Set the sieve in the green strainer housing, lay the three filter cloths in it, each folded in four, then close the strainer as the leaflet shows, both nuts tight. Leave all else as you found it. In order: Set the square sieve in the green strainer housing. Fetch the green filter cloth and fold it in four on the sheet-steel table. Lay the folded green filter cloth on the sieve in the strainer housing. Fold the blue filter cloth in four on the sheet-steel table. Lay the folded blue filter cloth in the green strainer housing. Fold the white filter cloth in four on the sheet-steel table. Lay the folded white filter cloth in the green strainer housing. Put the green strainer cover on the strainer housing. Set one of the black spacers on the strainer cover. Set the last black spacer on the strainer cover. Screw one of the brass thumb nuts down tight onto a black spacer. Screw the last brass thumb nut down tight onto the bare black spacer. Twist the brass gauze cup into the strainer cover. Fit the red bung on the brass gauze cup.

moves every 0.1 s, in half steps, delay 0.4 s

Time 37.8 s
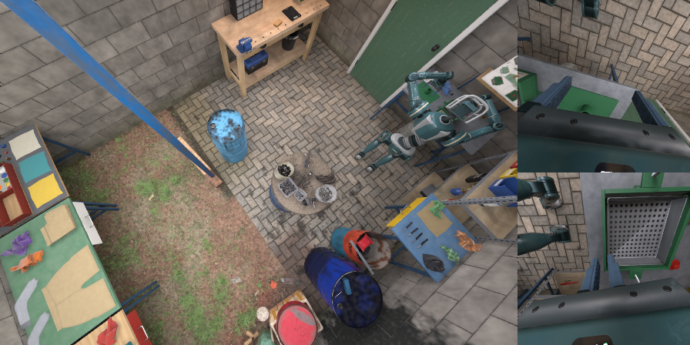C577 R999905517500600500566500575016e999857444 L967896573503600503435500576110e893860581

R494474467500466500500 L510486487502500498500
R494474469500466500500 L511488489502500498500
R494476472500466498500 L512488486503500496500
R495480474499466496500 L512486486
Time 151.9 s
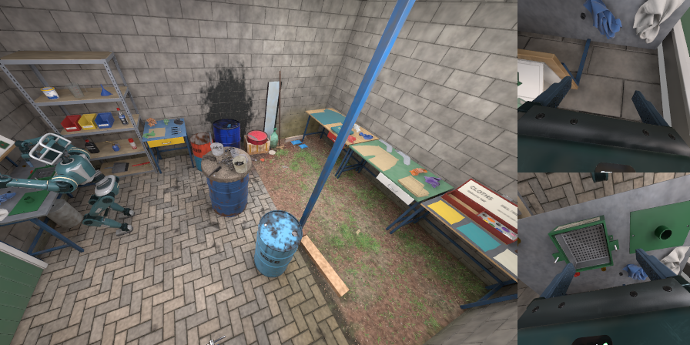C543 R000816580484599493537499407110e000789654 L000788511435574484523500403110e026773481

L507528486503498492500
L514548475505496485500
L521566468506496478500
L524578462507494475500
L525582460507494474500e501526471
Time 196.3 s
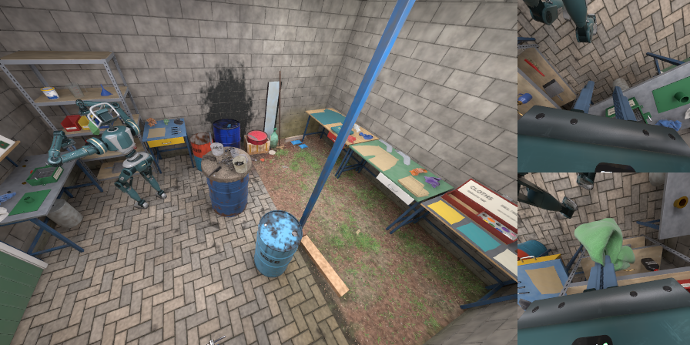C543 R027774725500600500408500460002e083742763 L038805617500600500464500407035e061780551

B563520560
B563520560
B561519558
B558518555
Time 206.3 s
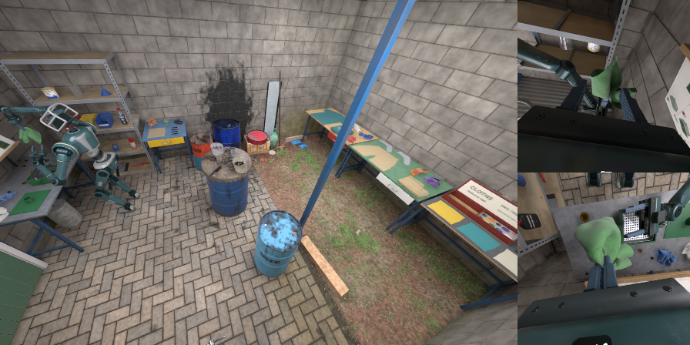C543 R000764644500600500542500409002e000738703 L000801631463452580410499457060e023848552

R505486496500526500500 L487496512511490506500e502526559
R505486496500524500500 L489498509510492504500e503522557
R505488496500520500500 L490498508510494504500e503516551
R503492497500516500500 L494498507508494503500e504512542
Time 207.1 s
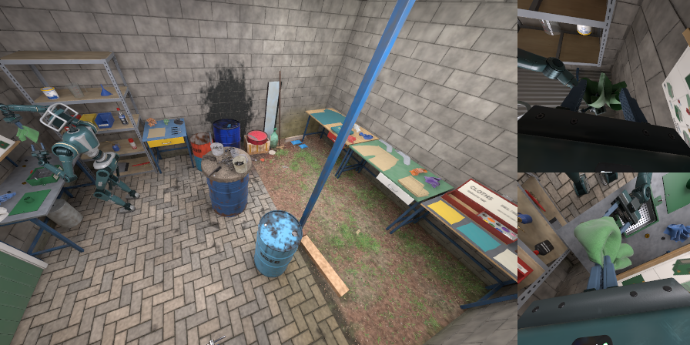C543 R000758642500600500506500400002e000734699 L000800636458437566416500446060e024859576

hold
hold
L497492508501500502500
L492484518
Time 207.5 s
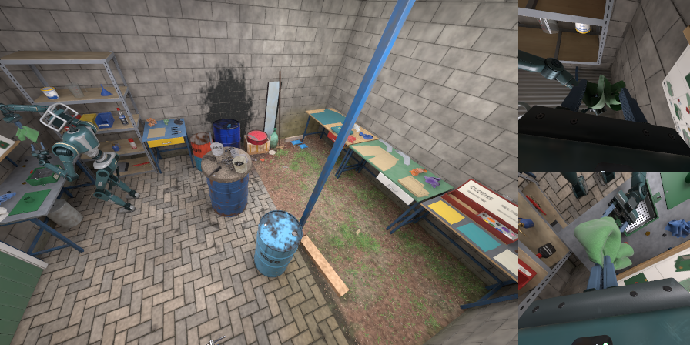C543 R000757641500600500502500400002e000734699 L000799636458436565416500446060e024860580

L490482523
L491484521
L491484521
L492484518e481494501
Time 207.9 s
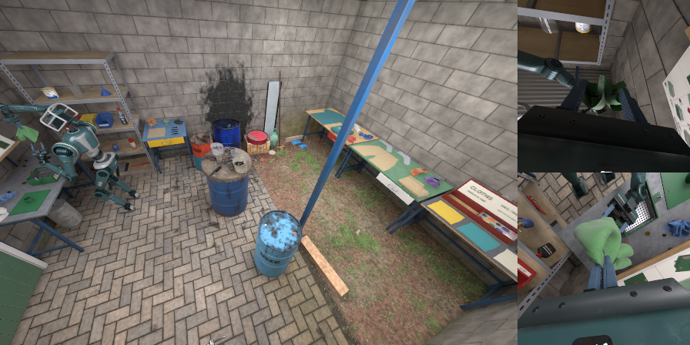C543 R000757641500600500503500400002e000734699 L000799637459436565416500446060e023860581

L496490512e488496498
Le497500499
hold
hold
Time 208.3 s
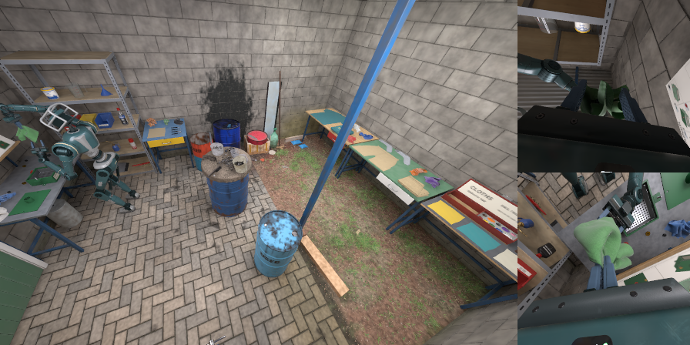C543 R000757641500600500503500400002e000734699 L000794642459436565416500446060e019860583

hold
L500500500502500499460
L500500500502500499460
L500500500500500500460
L500500500500500500460
L500500500500500500460
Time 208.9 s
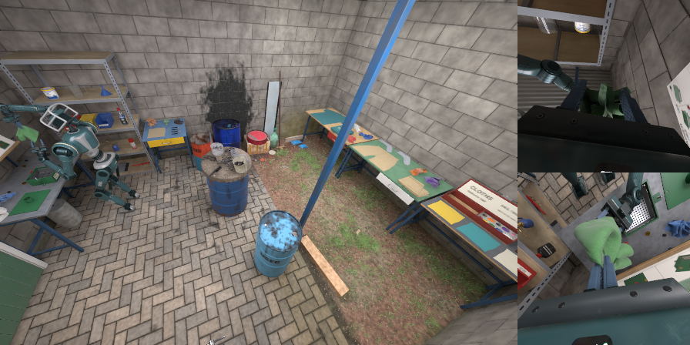C543 R000757641500600500503500400002e000734698 L000794643459436565416500446060e017859583

hold
hold
hold
hold
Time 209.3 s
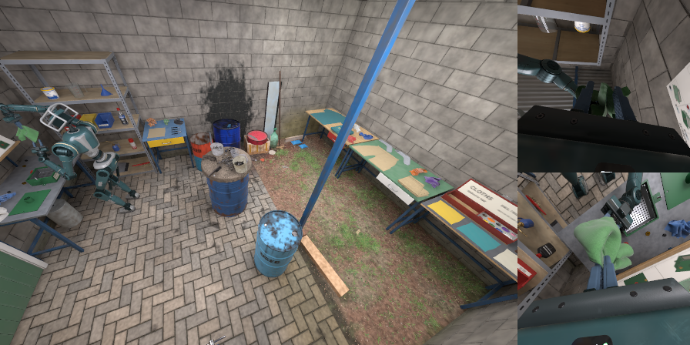C543 R000757641500600500503500400002e000734698 L000794643458436564416500446031e018859583

hold
hold
hold
R498502505 L498494501492500497500
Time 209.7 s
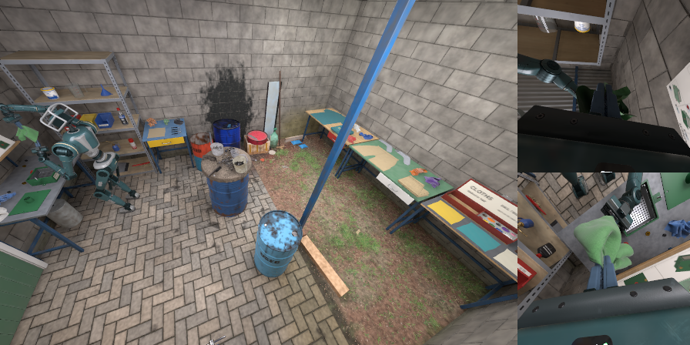C543 R000757641500600500503500400002e000734698 L000794643458436564416500446002e018859583

R496504512 L497490503485500491500
R492508518 L497486503480500487500
R491508521 L497482503474500484500
R490510523 L500480504471502482500
R490510523 L500482504473502481500
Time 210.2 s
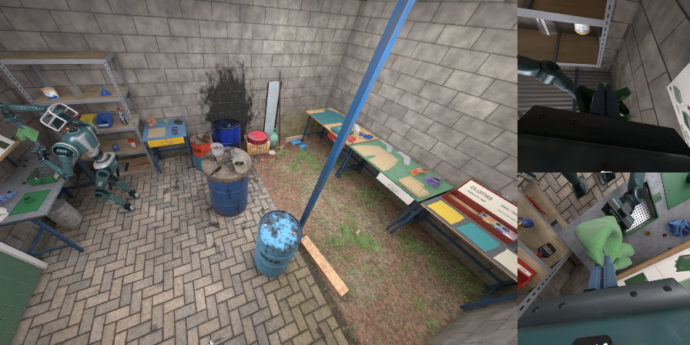C543 R000757642500600500503500400002e000734699 L000793643457439567416500446002e017859581

R491508521 L499484503474500483500
R491508521 L499486503474500484500
R491508521 L498488501474502484500
R491508521 L498488501474502484500
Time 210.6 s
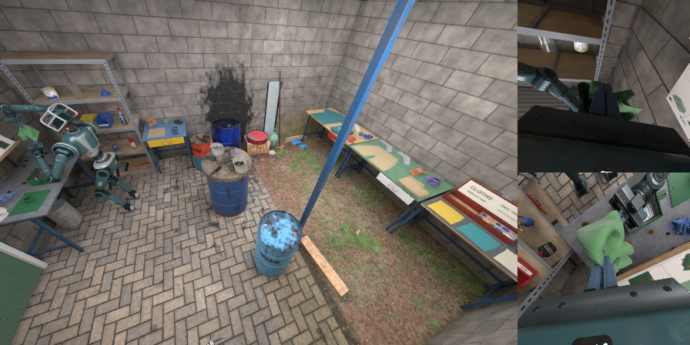C543 R000759647500600500503500400002e000734704 L000789644451459577416500446002e008845557

R491508521 L498486501474500484500
R491508521 L498486501474500484500
R491508521 L500486500472500483500
R491508521 L499486498471500482500
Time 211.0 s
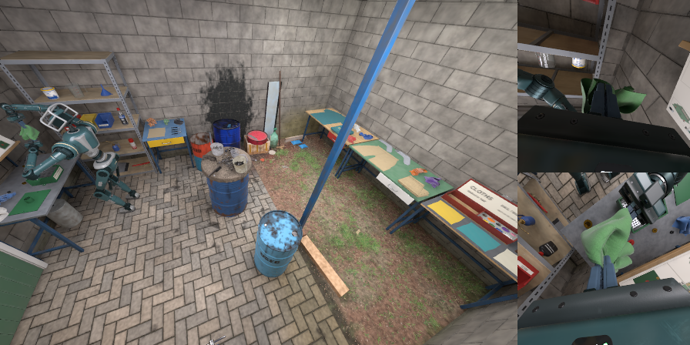C543 R000761652500600500503500400002e000735708 L000786644447480582416500446002e000812537

R492508523 L499484498471500482500
R490510523 L499484496470500484500
R490510523e502500521 L499484496470500484500
R490510523 L499482496472500483500
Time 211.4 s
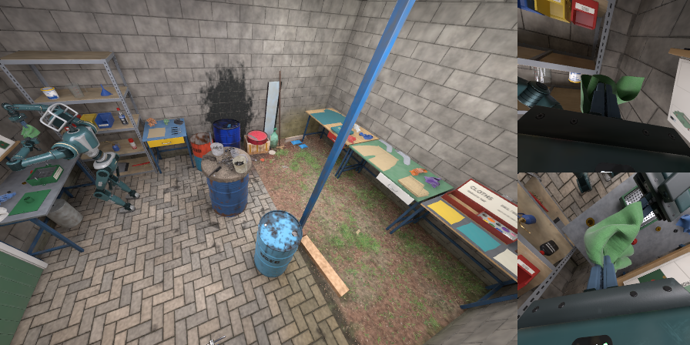C543 R000763656501600500503500400002e000737712 L000782643446503584416500446002e000779533

R490508523 L498482494472500483500e527418545
R490510523 L500484494472500483500e522436545
R489510522 L500482494471500482500e517448543
R491510521 L500480496471500482500e509458539
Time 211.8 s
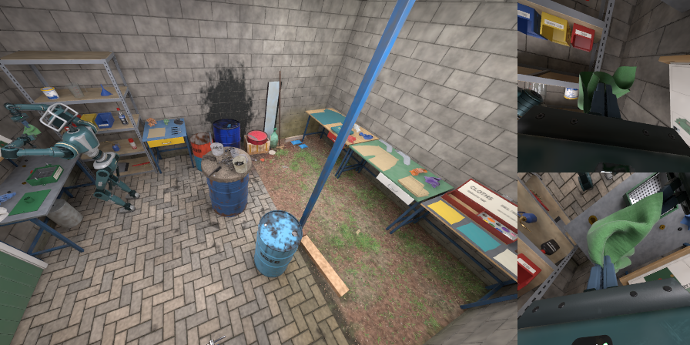C543 R000765661501600500503500400002e000738717 L000779642448525581416500446002e003750540

R492508523 L500482494472500483500e503468535
R491508521 L500484494475500486500e497478529
R491508516 L500486496480500489500e494488522
R494506513 L501488497485500491500e492494518
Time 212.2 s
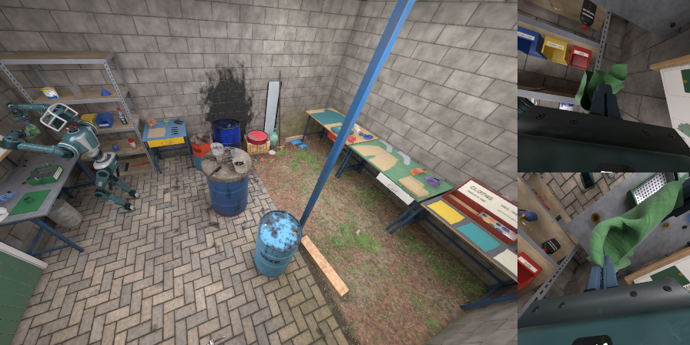C543 R000767666501600500503500400002e000739721 L000774641454551572416500446002e008735550

R497502508 L501492497489500494500e494498511
R499500503
hold
R500500500
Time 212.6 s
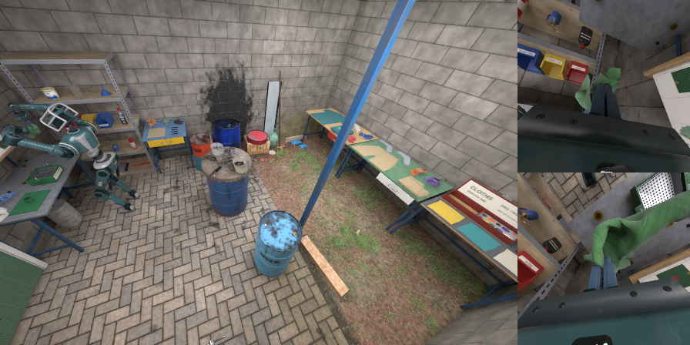C543 R000769671501600500503500400002e000740724 L000770640460568562416500446002e008730556

hold
hold
hold
hold
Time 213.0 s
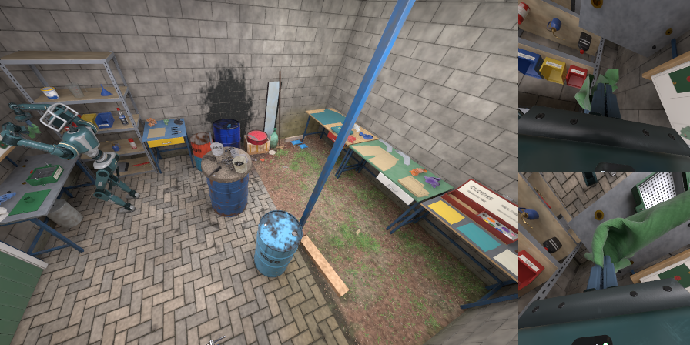C543 R000770671501600500503500400002e000740725 L000770639461571559416500446002e007729558

hold
R500500500500502500540
R500500500500502500540
R500500500500500500540
R500500500500498500532
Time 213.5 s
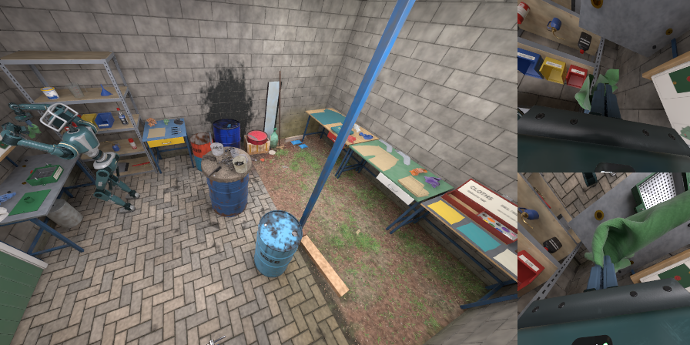C543 R000770671501600500503500400002e000740725 L000770639461571559416500446002e007729558

hold
hold
hold
hold
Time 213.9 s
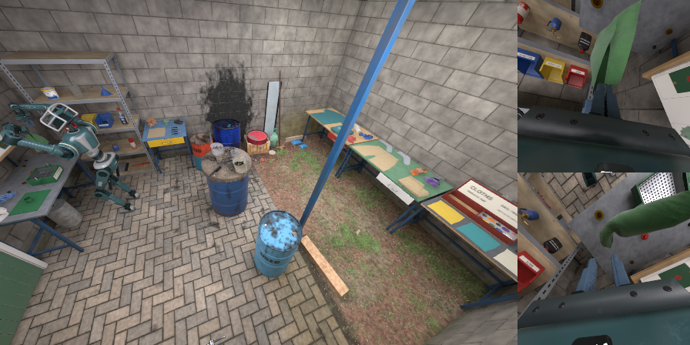C543 R000770671501600500502500400031e000740725 L000770639461571559416500446002e007729558

hold
hold
R500498500499508496500 L501498493499500498500
R501496502497516493500 L501498487e500506489
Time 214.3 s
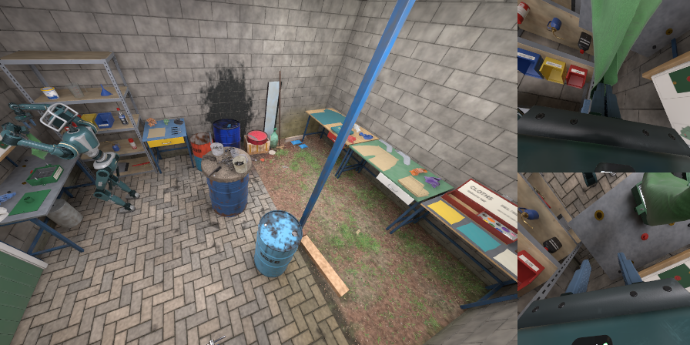C543 R000770671501600500503500400050e000740725 L000770639461571559416500446002e007729558

R501496502498524490500e503492492 L501496482497500499500e498510486
R503496501497528486500e506488489 L503496480e500512485
R503494503496530484500 L504494477497500499500e502512484
R501494504496530484500 L504494477497500497500e502512484
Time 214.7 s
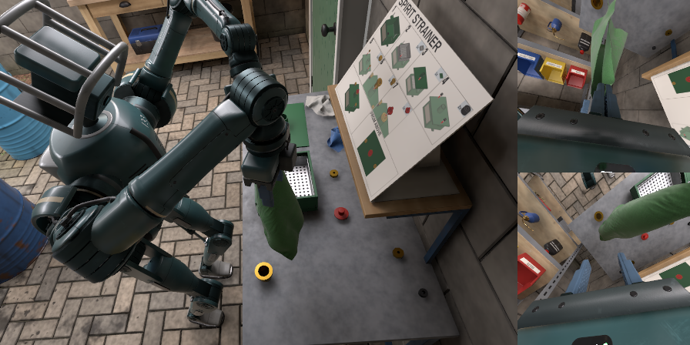C551 R491626331498600502534499594050e431598295 L489627367517571432597500524002e441587469

R499496496508532512500 L504494523504500502500e503510516
R499496498508530512500 L505494524503500500500e503510516
R497498503511530512500 L504492523503500500500e503510516
R498506507512530511500 L504494523504500502500e503512513
